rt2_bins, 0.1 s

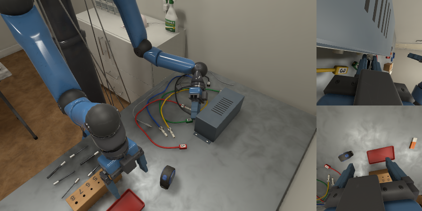R 618 -315 989, 22 -4 -98, -7 -100 3, 94. L 582 104 852, 42 -75 -51, -4 -57 82, 17. Base. Camera 868 -449 1553, -47 52 -71, 77 63 -5

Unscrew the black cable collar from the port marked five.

0 128 128 128 128 128 128 0 128 129 128 109 128 128 219 128 128 128
